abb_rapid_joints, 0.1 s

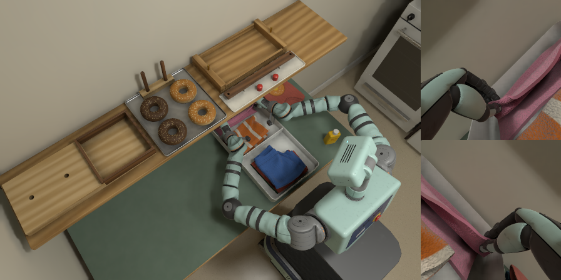R joints 88 49 -81 86 23 -52 106, 734 -108 49, 53 11 -84, 83 12 54, 0, tips 12 33 106, 19 43 106, 5 43 107. L joints 68 39 -47 85 24 -54 76, 735 102 50, 52 -14 -84, -83 13 -54, 1, tips 12 -33 103, 18 -46 104, 4 -47 105. Torso joints 144. Base. Camera 143 636 1473, 35 -27 -89, -62 -78 -1
T_ROB_R: MoveAbsJ [88.4,49.2,-81.4,86.4,23.1,-52.3,106.3], vmax, fine, tool0;
T_ROB_R: g_MoveTo 0.0;
T_ROB_R: Set_thumb [12.4,33.2,106.0];
T_ROB_R: Set_index [18.6,43.4,105.9];
T_ROB_R: Set_middle [5.3,42.8,107.1];
T_ROB_L: MoveAbsJ [68.0,39.4,-47.1,84.9,23.7,-53.9,75.8], vmax, fine, tool0;
T_ROB_L: g_MoveTo 0.6;
T_ROB_L: Set_thumb [12.3,-33.2,103.3];
T_ROB_L: Set_index [17.6,-45.9,104.5];
T_ROB_L: Set_middle [3.9,-46.8,104.8];
Set_torso [144.2];
Set_base [0.0,0.0,0.0];

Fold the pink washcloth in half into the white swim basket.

T_ROB_R: MoveAbsJ [87.2,49.3,-81.1,87.4,22.6,-53.3,107.1], vmax, fine, tool0;
T_ROB_R: Set_thumb [14.9,59.8,95.4];
T_ROB_R: Set_index [15.8,26.0,98.1];
T_ROB_R: Set_middle [4.2,32.4,101.1];
T_ROB_L: MoveAbsJ [66.9,39.5,-47.1,86.0,23.6,-54.6,76.1], vmax, fine, tool0;
T_ROB_L: g_MoveTo 0.5;
T_ROB_L: Set_thumb [14.7,-48.0,97.3];
T_ROB_L: Set_index [16.8,-35.1,99.8];
T_ROB_L: Set_middle [4.1,-41.7,102.3];
Set_base [0.1,-0.2,0.0];
